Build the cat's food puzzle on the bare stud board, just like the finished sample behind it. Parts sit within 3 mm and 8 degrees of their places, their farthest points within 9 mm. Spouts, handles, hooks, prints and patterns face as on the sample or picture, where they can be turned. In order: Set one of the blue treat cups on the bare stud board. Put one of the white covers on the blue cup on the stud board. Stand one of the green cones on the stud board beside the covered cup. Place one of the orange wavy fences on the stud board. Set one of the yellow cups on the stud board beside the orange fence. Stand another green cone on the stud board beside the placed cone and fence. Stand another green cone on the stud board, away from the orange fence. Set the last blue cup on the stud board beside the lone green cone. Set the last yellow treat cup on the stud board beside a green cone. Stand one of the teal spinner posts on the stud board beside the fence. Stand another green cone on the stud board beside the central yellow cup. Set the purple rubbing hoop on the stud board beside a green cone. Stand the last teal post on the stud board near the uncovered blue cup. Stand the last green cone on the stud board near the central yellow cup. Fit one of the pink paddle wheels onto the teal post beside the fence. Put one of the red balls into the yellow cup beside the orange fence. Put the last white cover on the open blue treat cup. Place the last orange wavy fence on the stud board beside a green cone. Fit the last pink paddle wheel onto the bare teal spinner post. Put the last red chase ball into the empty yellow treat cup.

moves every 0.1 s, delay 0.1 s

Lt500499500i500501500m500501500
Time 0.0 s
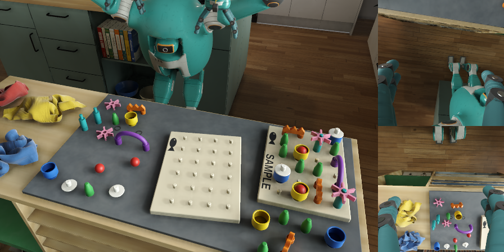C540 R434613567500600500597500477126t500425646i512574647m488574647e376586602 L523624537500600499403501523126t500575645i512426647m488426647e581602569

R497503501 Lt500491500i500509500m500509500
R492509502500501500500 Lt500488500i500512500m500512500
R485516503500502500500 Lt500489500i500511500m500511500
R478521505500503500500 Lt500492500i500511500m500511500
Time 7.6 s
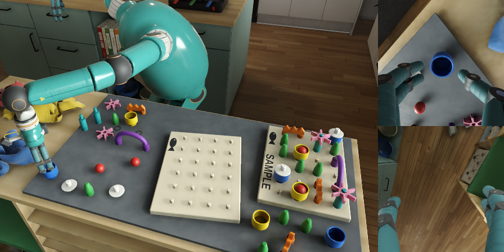C540 R335649654500600500514500401126t500425646i512574647m488574647e367620715 L382682426501600498455502589054t500536645i512465647m488465647e442627471

L500515500t500488500i500512500m500512500
L500509500i500512500m500512500
L500504500t500493499i500506499m500506499
Lt500484494i500511496m500512496
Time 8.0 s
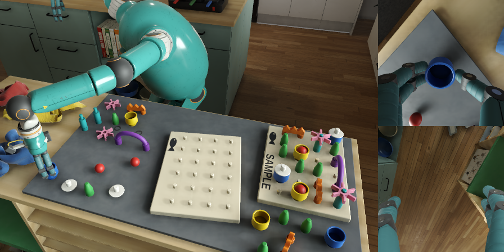C540 R335649654500600500514499401126t500425646i512574647m488574647e367620714 L382687426501600498455502589040t500529646i512472647m488472647e442628471

Lt500473489i500520493m500520493
Lt500472488i500521493m500522493
Lt500471488i500523493m500524492
Lt500472489
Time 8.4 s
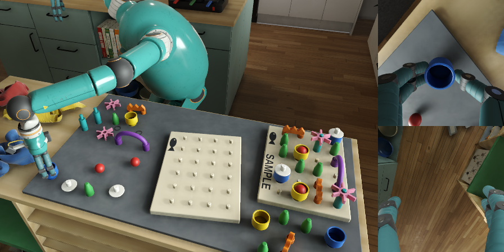C540 R335649654500600500514500401126t500425646i512574647m488574647e367620715 L382687426501600498455502589038t500527644i512473646m488472646e442629471

L501500499
L502494499
L505486499500501500500
L513479498500504500500
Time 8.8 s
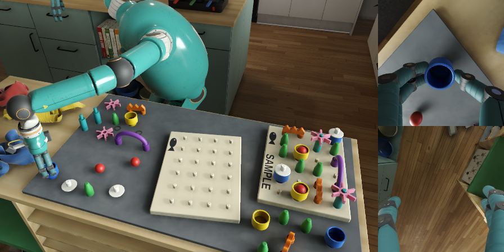C540 R335649654500600500514500401126t500425646i512574647m488574647e367620714 L383684426501600498455502589037t500527644i512473646m488472646e443628471

L523477497500507500500
L535481494500511500500
L546487492500514500500
L553492491501516500500
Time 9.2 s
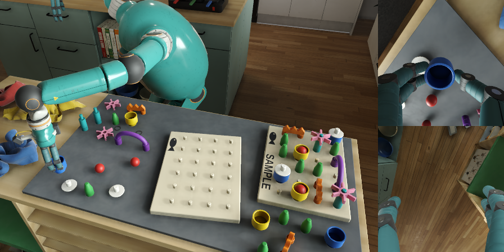C540 R335649654500600500514499401126t500425646i512574647m488574647e367620715 L397676423500600497469503595037t500527644i512473646m488472646e457624469

L556494491501517500500
L556496490500517500500
L555496490500516499500
L555496491501516499500
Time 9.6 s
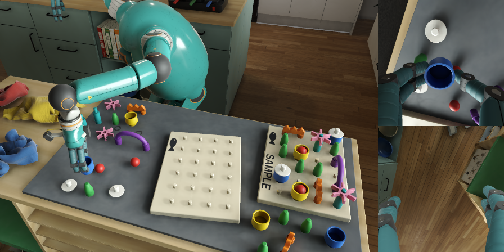C540 R335649654500600499514499401126t500425646i512574647m488574647e367620714 L421674419500600497494503600037t500527644i512473646m488472646e477624470

L555496491501517500500
L556496490500517500500
L556496491500517499500
L555495491501517499500e526503509
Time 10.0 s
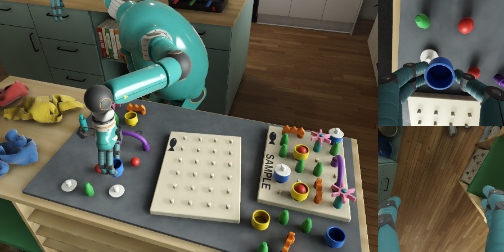C540 R335649654500600500514499401126t500425646i512574647m488574647e367620715 L445673415500600497519503598037t500527644i512473646m488472646e492624474

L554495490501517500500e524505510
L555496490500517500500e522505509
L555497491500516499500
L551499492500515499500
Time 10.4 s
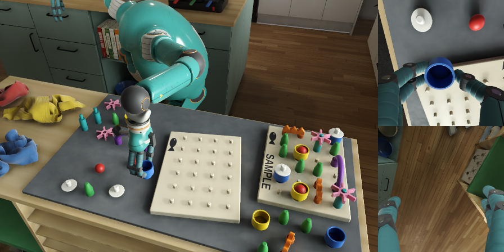C540 R335649654500600500514499401126t500425646i512574647m488574647e367620714 L469671410499600498542503591037t500527644i512473646m488472646e502626478

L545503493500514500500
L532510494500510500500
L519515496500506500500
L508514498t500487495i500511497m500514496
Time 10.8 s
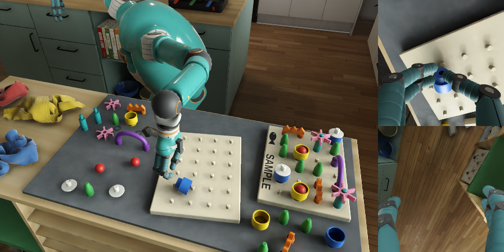C540 R335649654500600500514499401126t500425646i512574647m488574647e367620715 L483675408498600498556503583000t500503635i512493640m488492640e505627480

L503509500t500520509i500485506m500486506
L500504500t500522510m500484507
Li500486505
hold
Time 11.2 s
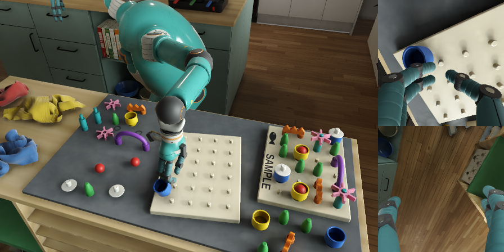C540 R335649654500600500514500401126t500425646i512574647m488574647e367620714 L484677408498600498556503583024t500521645i512480646m488480646e506627480

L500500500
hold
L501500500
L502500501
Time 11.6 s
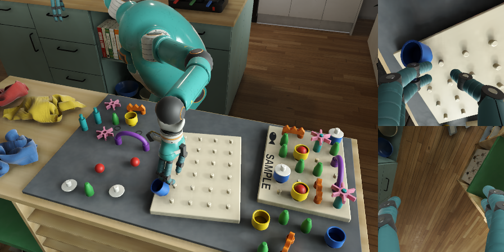C540 R335649654500600500514500401126t500425646i512574647m488574647e367620714 L484677407498600498556503583028t500523645i512478647m488478646e506627480

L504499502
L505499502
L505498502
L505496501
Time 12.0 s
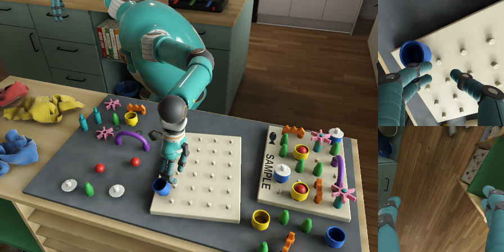C540 R335649654500600500514500401126t500425646i512574647m488574647e367620714 L485677408498600498556503583028t500523645i512478647m488478646e507627481

L505494501
L503491501
L501488501t500506500i500494500m500494500
L498484500
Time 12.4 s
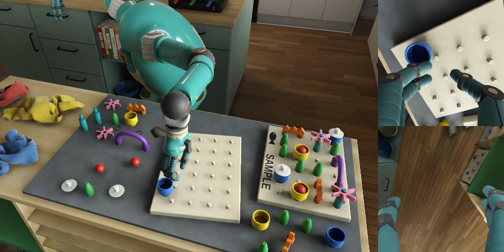C540 R335649654500600500514500401126t500425646i512574647m488574647e367620714 L487673409498600498556503583029t500524645i512478647m488478646e508627481

L497483499i500495500m500495500
L497484499t500509500i500490500m500490500
L498487499m500492500
L499493499
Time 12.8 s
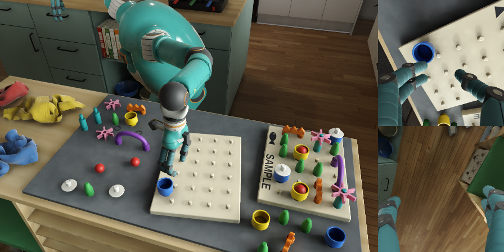C540 R335649654500600500514500401126t500425646i512574647m488574647e367620714 L486666408498600498556503583050t500534645i512467647m488467646e505625480

hold
Li500499500
hold
L499500500500501500500
L495501497500503500500
L490501494500505500500
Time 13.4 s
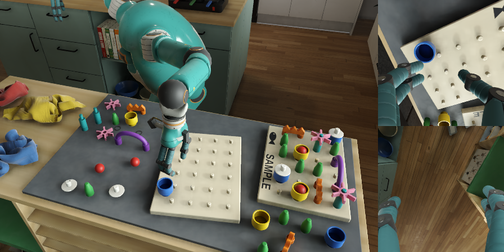C540 R335649654500600500514500401126t500425646i512574647m488574647e367620714 L486665408498600498557503582054t500536645i512465647m488465646e504625480

L486501491500507500500
L483502490500509500500
L484506490500509500500
L488509492500507500500
